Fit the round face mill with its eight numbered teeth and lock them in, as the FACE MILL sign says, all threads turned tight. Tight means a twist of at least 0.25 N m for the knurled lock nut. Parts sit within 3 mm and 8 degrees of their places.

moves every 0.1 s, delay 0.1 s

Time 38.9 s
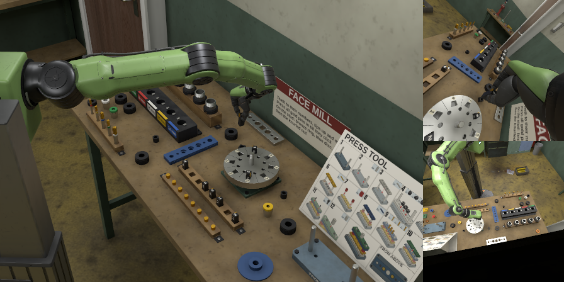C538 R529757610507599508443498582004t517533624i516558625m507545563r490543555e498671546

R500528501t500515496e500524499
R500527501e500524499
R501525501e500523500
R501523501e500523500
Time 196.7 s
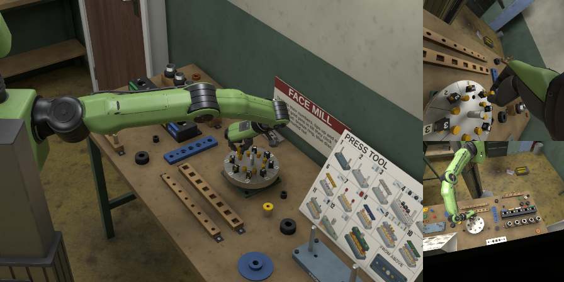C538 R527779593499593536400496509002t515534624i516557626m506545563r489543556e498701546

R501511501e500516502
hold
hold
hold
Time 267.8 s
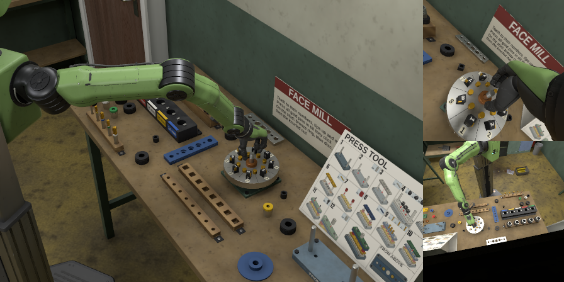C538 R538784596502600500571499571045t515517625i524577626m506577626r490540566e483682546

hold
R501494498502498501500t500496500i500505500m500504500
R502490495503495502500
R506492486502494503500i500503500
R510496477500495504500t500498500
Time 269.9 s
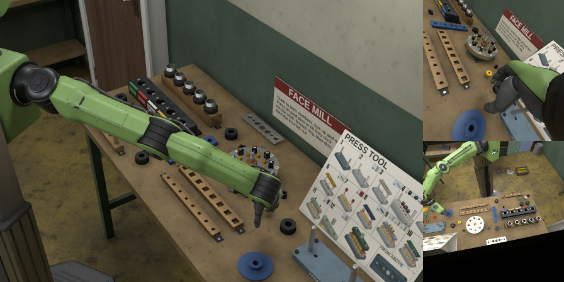C538 R540777516493600500536503593054t515512625i524581626m506581626r490540566e474704511

R492501470500500496500
R495504481500500497500
R498504491
R499501497499500499500e499502500
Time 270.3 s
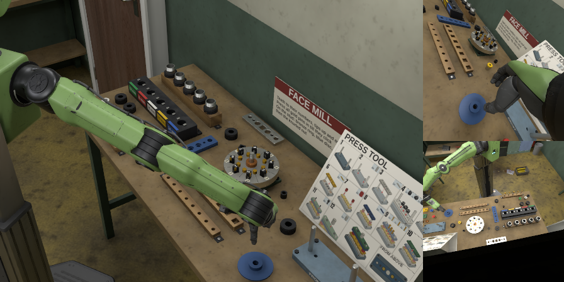C538 R537777502499600501536500593054t515512625i524581626m506581626r490540566e470709507

R500500500
hold
hold
hold
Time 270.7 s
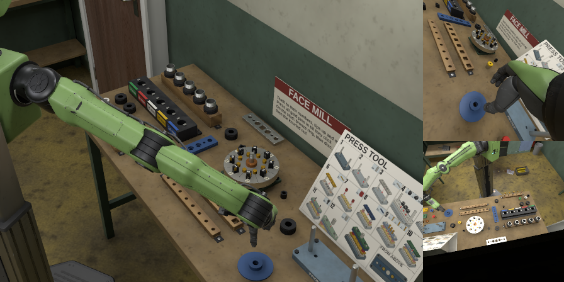C538 R537778501499600500536500593054t515512625i524581626m506581626r490540566e470709506

R500504500e500505500
R500511500e500512500
R500519500e500519500
R500525500e499523499
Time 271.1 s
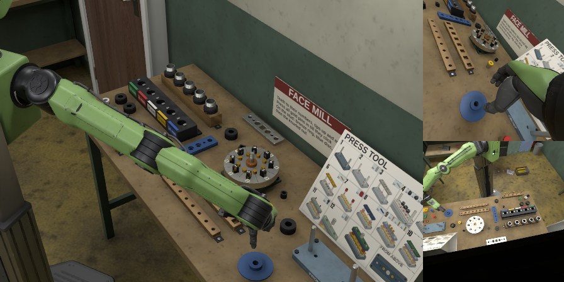C538 R536780501500600500536500593054t515512625i524581626m506581626r490540566e470711506

R500528500e499524499
R500525500e499524499
R500522500e500523500
R500522500e500523500
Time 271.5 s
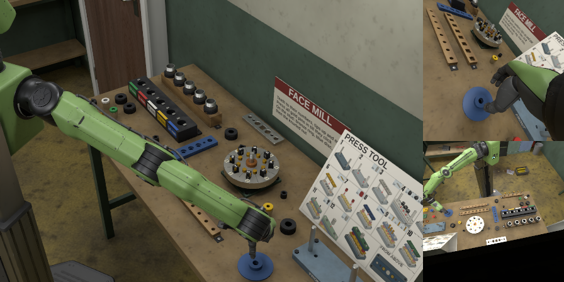C538 R536791501500600500536500593054t515512625i524581626m506581626r490540566e470721506

R500521500e500522500
R500515500e501520501
Re501511501
hold
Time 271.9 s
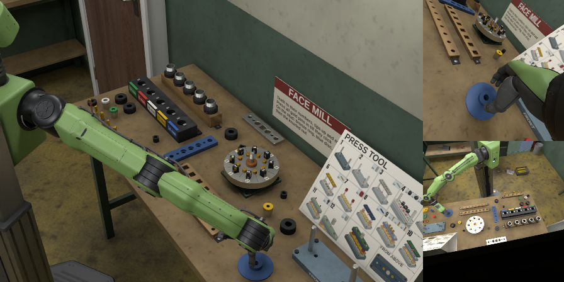C538 R536800501499600500536500593054t515512625i524581626m506581626r490540566e470730506

hold
hold
R500501500
R500502500500501500500
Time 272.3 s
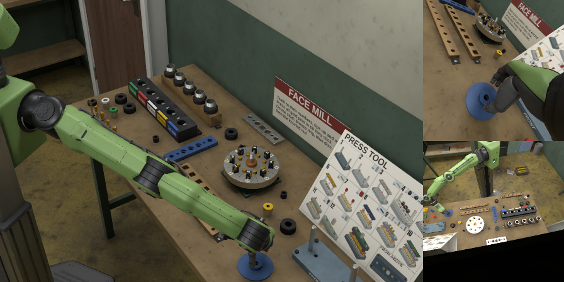C538 R536800501499600500536500593054t515512625i524581626m506581626r490540566e470731506

R499509500500503500500
R499517500500505500500
R499518500500506500500
R500514501500505500500t500501500m500499500
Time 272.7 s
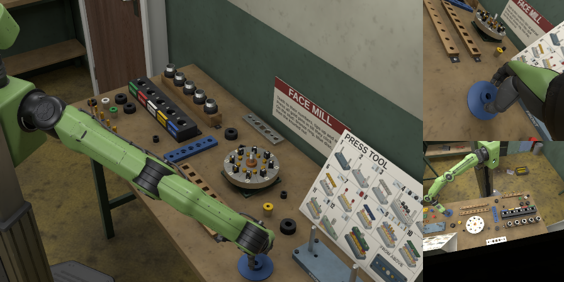C538 R536804501499600500540500592054t515512625i524581626m506581626r490540566e469732505

R500509501500504500500t500505500i500498500m500497499r500500499
R500506500t500502500m500498500r499500500
R500503500500501499500t500504499i500498499m500497499r500501500
Rt500500499i500499500m500499500r500500501
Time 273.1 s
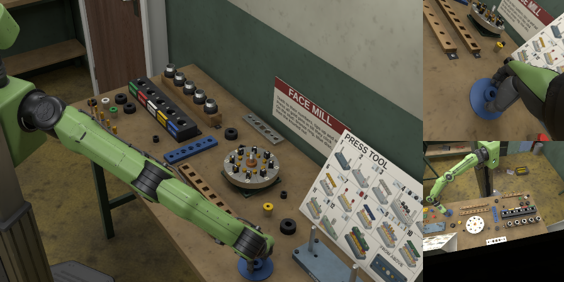C538 R536808502499600500545500589049t515515625i524580626m506579625r490540565e468733505

Ri500499500m499500500
Rt500504500i500496500m500496500
Ri500495500
Rt500505500m500496500
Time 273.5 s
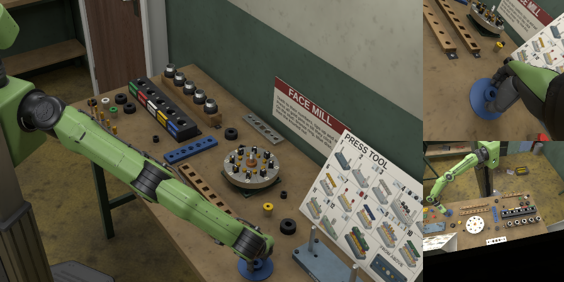C538 R536808502500600500545500589046t515516624i524578625m506576625r490540566e468733505

Ri500495500m500496500
Rt500500501i500495500m500496500
Rt500499500m500496500
Ri500495500m500496500
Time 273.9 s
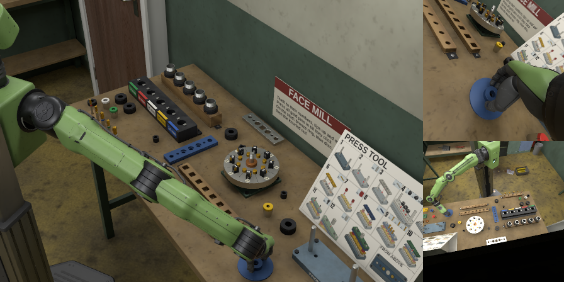C538 R536808501500600500545500589039t515518624i524573625m506571625r490540566e468733505

Ri500495500m500496500
Rm500496500
Ri500495500m500496500
Ri500494500m500501500
Ri500494500m500501500
Ri500494500
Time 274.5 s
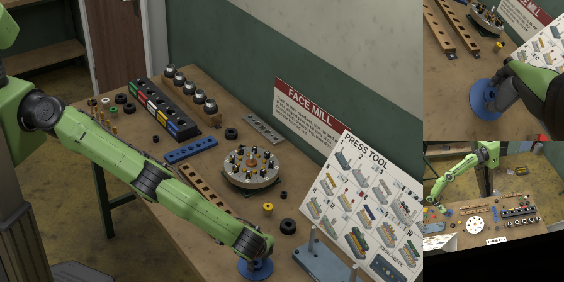C538 R537808502500600500545500589037t515516624i524568626m506567625r490540566e468733505

Ri500493499
Rt500504500i499497499m500499500
Rt500509499i499496498m500497499r500500498
Rt501514498i498494498m500495498r500500497
Rt501512498i499493498r500500497
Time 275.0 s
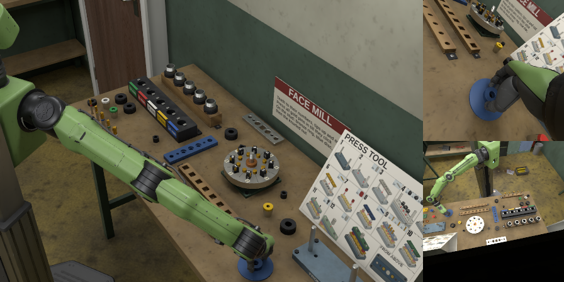C538 R537808502500600501545499589035t515516624i524565626m506567625r490540566e468733505

Rm500495499r500500497
Rt501511499r500500497
Rr500500497
hold
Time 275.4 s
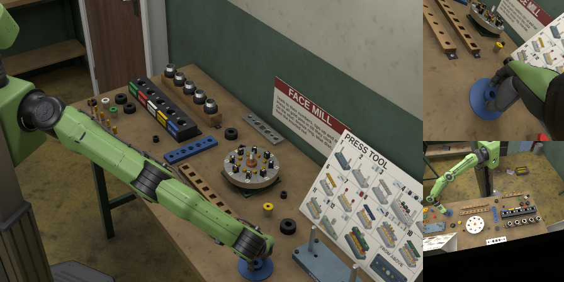C538 R537808502500600501545500589033t515518624i524565625m506567625r490540562e468733505

Ri499492498m500495498r500501497
R500501499t501513498i498491498m500494498
R500496499500499501500t502518497i498489498m499491497r500501498
R500488500501498502500t502519496i498489497r500501498
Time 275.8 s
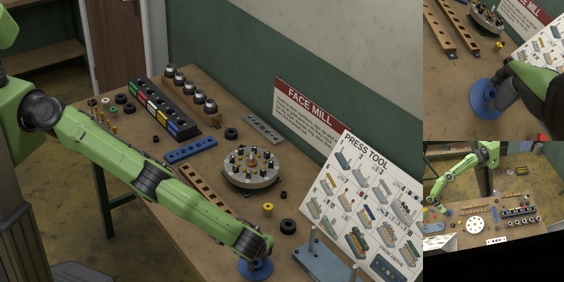C538 R537808502500600500545500589033t515518624i524565625m506567625r490541558e468733505

R501476504501496503500
R502467510501494503500r500501499
R507465525501492503500
R511470539502492503500
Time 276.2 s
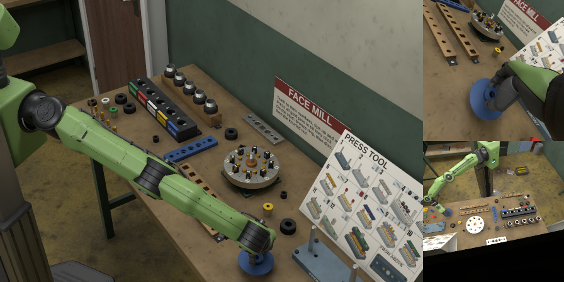C538 R537800503496600502540500592032t515518624i524565626m505566625r490542556e470730507

R511476549502492503500
R509481552502492503500
R506484553503492502500
R504485554503492501500
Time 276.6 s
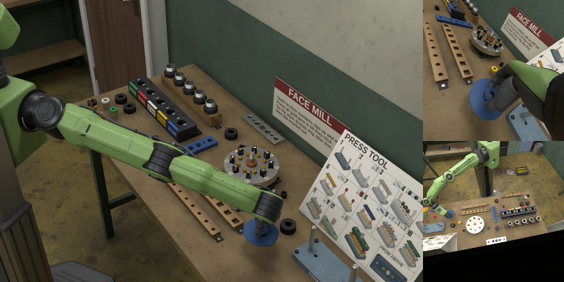C538 R541790522491600503529499596032t515518624i524565626m505566625r490542556e476723515

R502486554503492501500
R501486555502492501500
R500488553501494500500
R499489552501494499500t500519496m501492497r500501499
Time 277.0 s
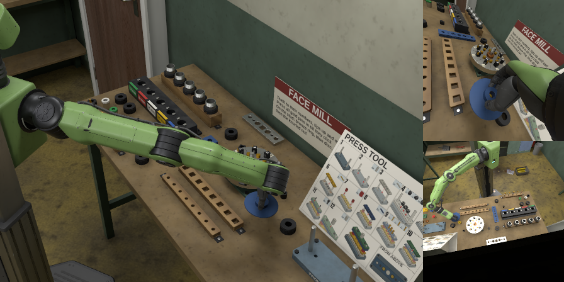C538 R543785545489599506518496598032t515518624i524565626m505566625r490542556e479717523

R497488553501495499500
R496487554501495498500
R495487555500495497500
R493487554499496497500
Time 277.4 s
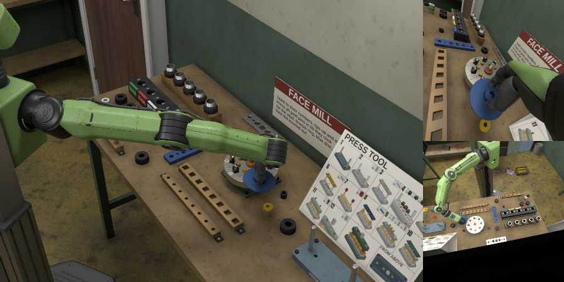C538 R542781564489599506511496599032t514518624i524564626m506566625r490543555e481710530

R492487551499496497500
R492488547499497496500
R493491537498498496500t503519496
R494496527498499497500
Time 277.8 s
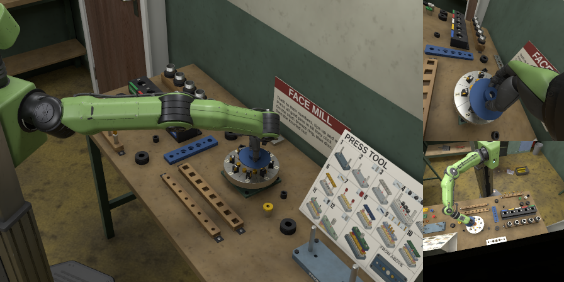C538 R539776589494600503504497600032t514518624i524564626m506566625r490543555e482701540

R497502515499500497500
R499505506500501498500
R500503501500501499500
hold
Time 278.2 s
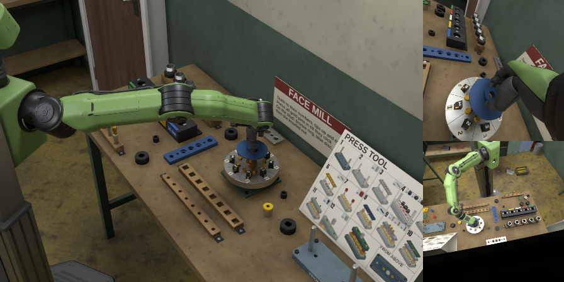C538 R538777597499600501503499600032t515518624i524565626m506566625r490543555e482699543

hold
hold
hold
hold
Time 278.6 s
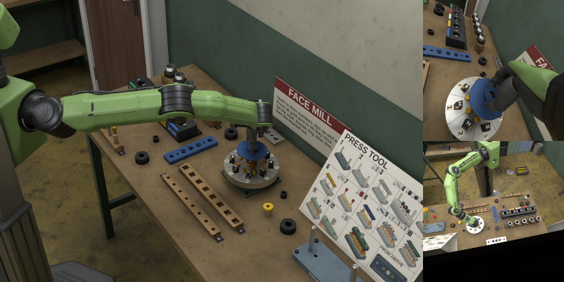C538 R538777597499600501504499600032t515518624i524565626m506566625r490543555e482699543

hold
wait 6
R499500500500499499500
R499503500500498498500
R499504500500500498500
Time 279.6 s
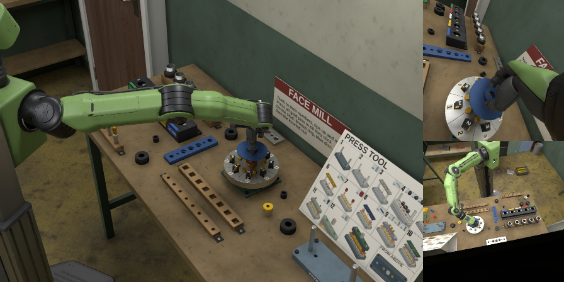C538 R538778597499600501503499600032t515518624i524565626m506566625r490543555e482699543

R500503500
R500503500500502500500
R500504501500503500500
R499504501500503500500
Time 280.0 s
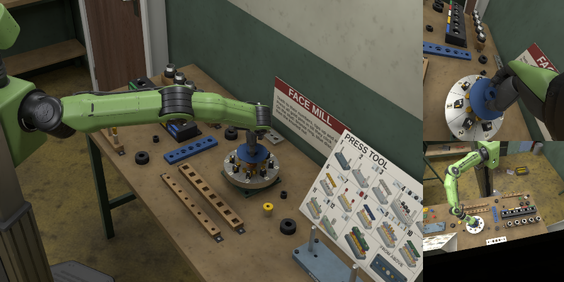C538 R538780596501600501505499600032t515518624i524565626m506566625r490543555e482699543

R500504500500503500500
R500502500
hold
hold
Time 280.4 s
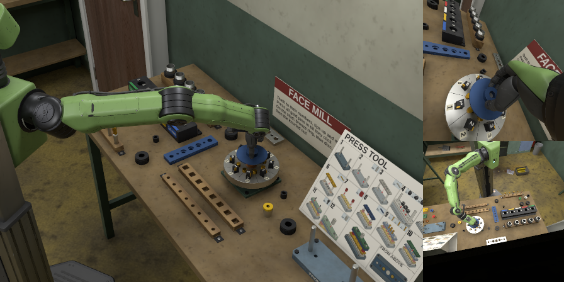C538 R538782597501600501508499600032t515518624i524565626m506566625r490543555e482700542

R500504500500503499500
R500509500500506499500
R499512500500508500500
R500511500500508500500
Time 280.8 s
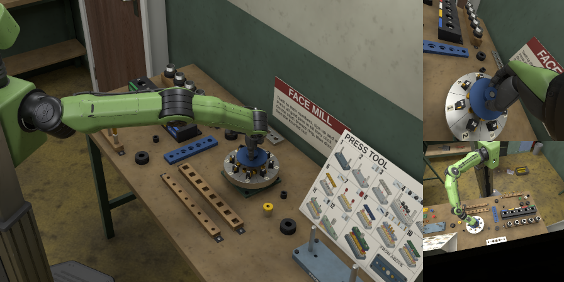C538 R538784597501600501514499599032t515518624i524565626m506566625r490543555e482701542

R500508500500506500500
R500506500t501515497i498492498m499493497
R499503500500502500500t500505499i499497499m500498499
Rt500499500i500501500m500501500
